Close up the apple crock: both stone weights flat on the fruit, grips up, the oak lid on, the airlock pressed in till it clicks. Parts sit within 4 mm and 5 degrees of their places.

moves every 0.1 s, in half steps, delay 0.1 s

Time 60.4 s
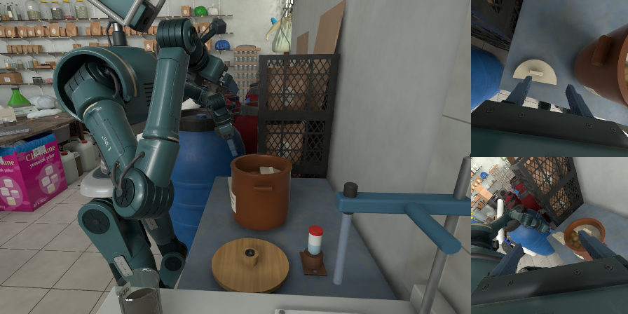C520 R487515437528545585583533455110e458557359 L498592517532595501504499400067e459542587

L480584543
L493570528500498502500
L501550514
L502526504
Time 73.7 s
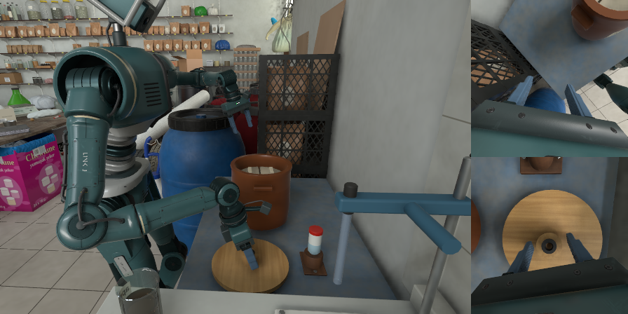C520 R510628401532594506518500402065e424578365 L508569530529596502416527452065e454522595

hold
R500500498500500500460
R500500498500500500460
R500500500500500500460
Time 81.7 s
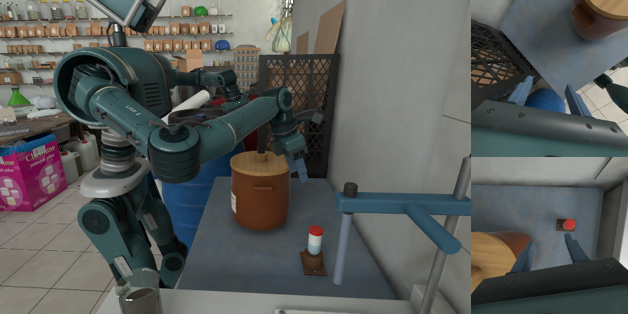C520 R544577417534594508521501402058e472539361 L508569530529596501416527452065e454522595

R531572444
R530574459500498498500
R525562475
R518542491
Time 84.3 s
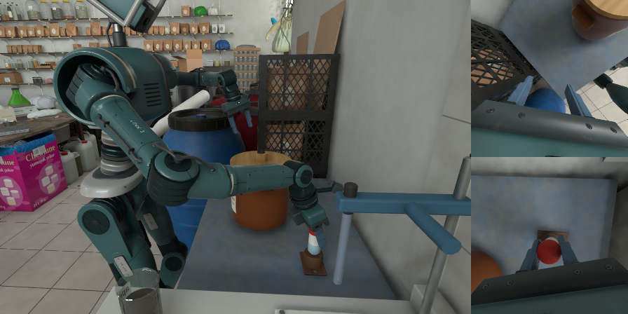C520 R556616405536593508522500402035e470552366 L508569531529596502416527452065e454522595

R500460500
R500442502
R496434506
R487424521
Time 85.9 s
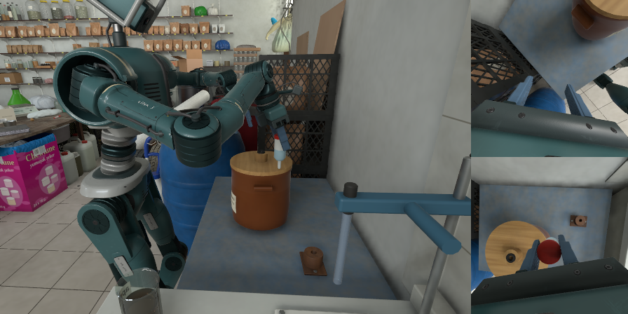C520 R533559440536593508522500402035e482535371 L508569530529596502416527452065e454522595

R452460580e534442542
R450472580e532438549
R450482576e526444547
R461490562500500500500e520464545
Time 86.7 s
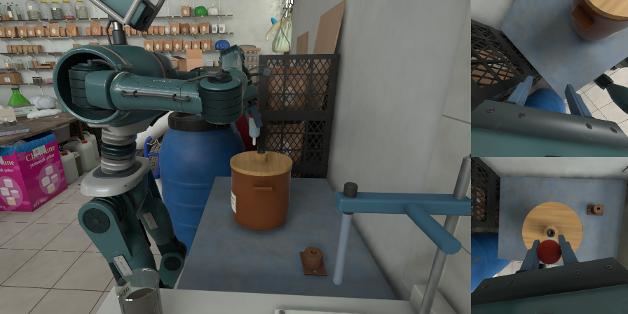C520 R517550465536593508522500402035e492519389 L508569531530596501416527452065e454521595

hold
R512504501
R522510505
R528516507
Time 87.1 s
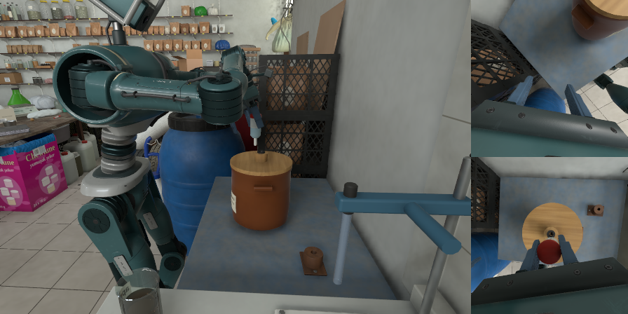C520 R519551465536593508522500402035e492520389 L508569530529596502416527452065e454521595

R526518505
R516520503
R506520502
R500520500
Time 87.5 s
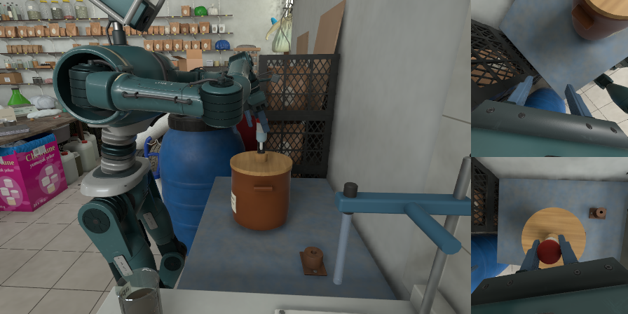C520 R524555467536593508522500402035e492521390 L508569531529596502416527452065e454521595

R498522500
R500522500
R500518500
R500510500
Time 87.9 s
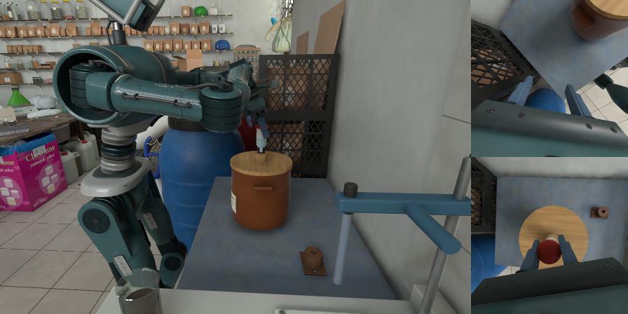C520 R524559466536593508522500402035e492524389 L508569530529596502416527452065e454521595

hold
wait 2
R500504500
R500510500
R500512500
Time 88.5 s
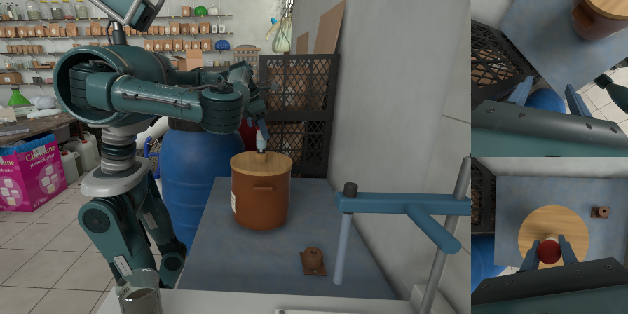C520 R524561466536593508522500402035e492525389 L508569531529596502416527452065e454521595

R500510500
R500510500
R500510500
R500514500
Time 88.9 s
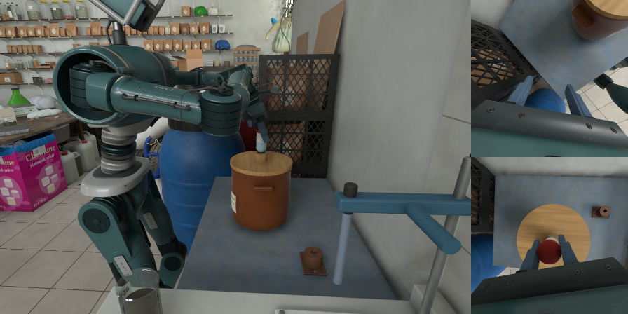C520 R524563466536593508522500402035e492526389 L508569530529596502416527452065e454521595

R500520500
R500524500
R500528500
R502502500500500500500
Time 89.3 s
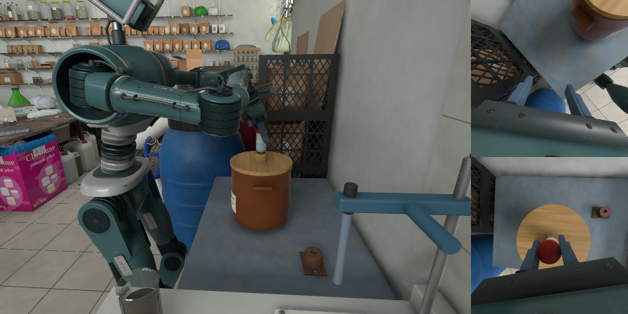C520 R524563467537592508522500402035e491526389 L508569530530596502416527452065e454521595

R500502500500500502500
hold
hold
hold
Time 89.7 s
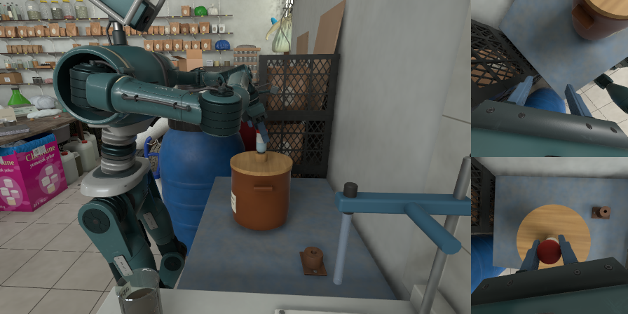C520 R524563467537592508522500402035e491526389 L508570531529596502416526452065e454521595

hold
R500502500500500502500
R498500500
R498498500
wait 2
R500498500500500502522
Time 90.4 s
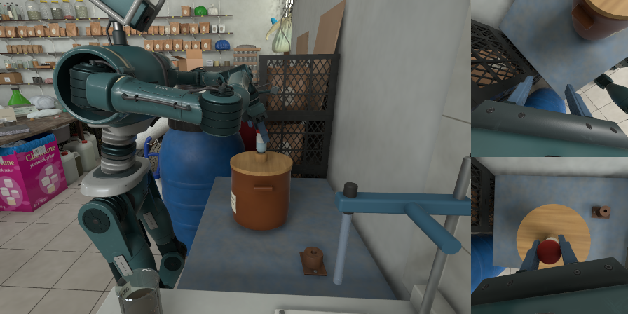C520 R524563467536593508522500402035e492526389 L508569531529596502416526452065e454521595

hold
R500498500500500500500
hold
hold
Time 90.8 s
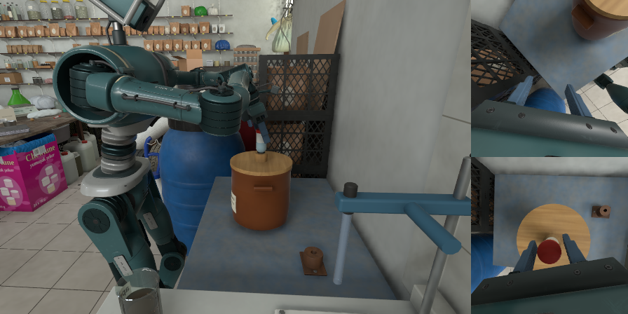C520 R524563467536593508522500402055e492526389 L508569530529596502416527452065e454521595

hold
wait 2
R490480496
R475460489
R457444472
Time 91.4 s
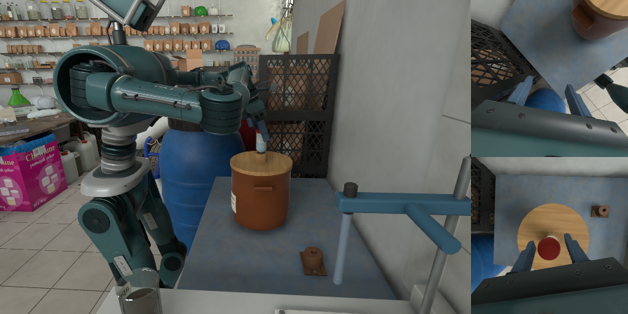C520 R522560466536593508522500402057e492525389 L508569531529596502416526452065e454521595

R444442453e488460453
R437454431e477456433
R434470417e464470418
R434480413
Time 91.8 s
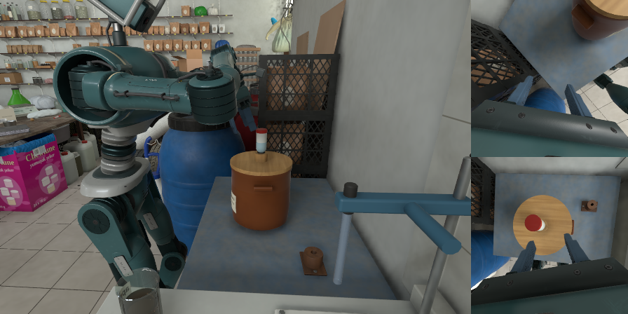C520 R510549454537593508522500402057e489517379 L508570531529596501416526452065e454522595

R438482417
R451488434
R466492456
R483496477
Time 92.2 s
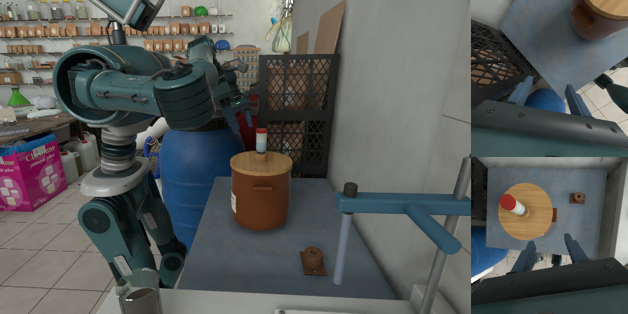C520 R498545439536593508522500402057e479515363 L508569530529596501416527452065e454521595

R494500492
hold
R500500500
hold
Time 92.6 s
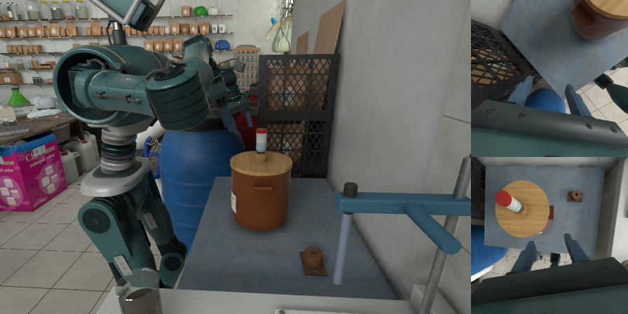C520 R496545437536593508522500402057e477515360 L508569531529596502416527452065e454521595

hold
hold
hold
hold
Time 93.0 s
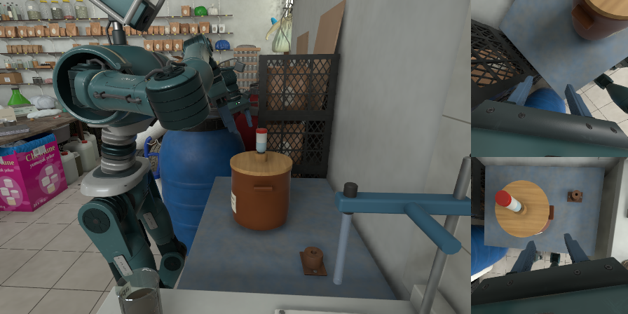C520 R496545437536593508522500402057e477515360 L508569531529596502416527452065e454521595

hold
hold
hold
hold
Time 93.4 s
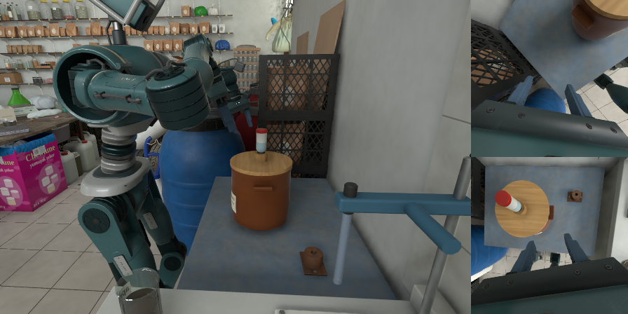C520 R496545437536593508522500402057e477515360 L508569531529596502416527452065e454521595

done
